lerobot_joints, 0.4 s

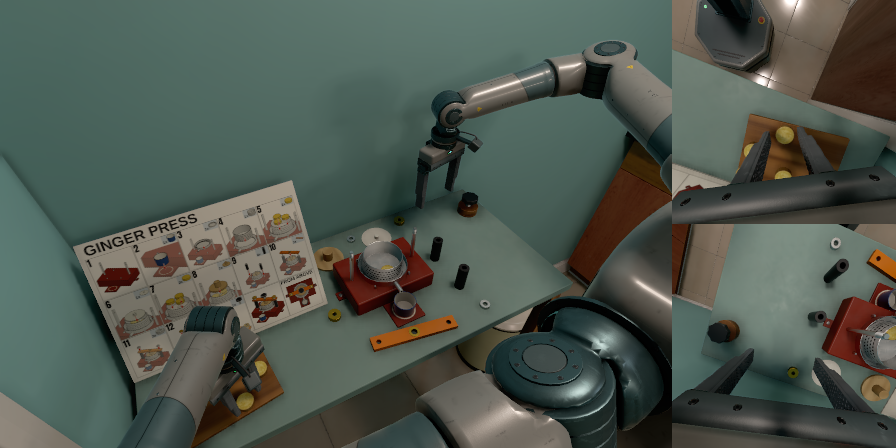R joints 98 37 -108 100 -85 76 -121, 619 -196 146, 0 0 -100, -5 100 0, 109. L joints 66 79 -84 115 -102 75 -122, 456 485 48, 0 0 -100, -36 93 0, 49. Torso joints 869. Base. Camera 52 491 841, 62 -39 -68, -56 -83 -4
{"right_j1.pos": 98.4, "right_j2.pos": 36.6, "right_j3.pos": -108.0, "right_j4.pos": 99.7, "right_j5.pos": -85.4, "right_j6.pos": 76.0, "right_j7.pos": -121.5, "right_grip.pos": 85, "left_j1.pos": 65.7, "left_j2.pos": 79.3, "left_j3.pos": -84.1, "left_j4.pos": 115.2, "left_j5.pos": -102.3, "left_j6.pos": 75.5, "left_j7.pos": -121.9, "left_grip.pos": 38, "t1.pos": 869.3, "forward.pos": 0.0, "left.pos": 0.0, "turn_left.pos": 0.0}

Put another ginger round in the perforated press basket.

{"right_j1.pos": 98.4, "right_j2.pos": 36.6, "right_j3.pos": -108.0, "right_j4.pos": 99.8, "right_j5.pos": -85.4, "right_j6.pos": 76.0, "right_j7.pos": -121.5, "right_grip.pos": 85, "left_j1.pos": 63.5, "left_j2.pos": 78.3, "left_j3.pos": -85.0, "left_j4.pos": 113.9, "left_j5.pos": -104.1, "left_j6.pos": 73.0, "left_j7.pos": -121.7, "left_grip.pos": 38, "t1.pos": 869.4, "forward.pos": 0.0, "left.pos": -0.1, "turn_left.pos": 0.0}
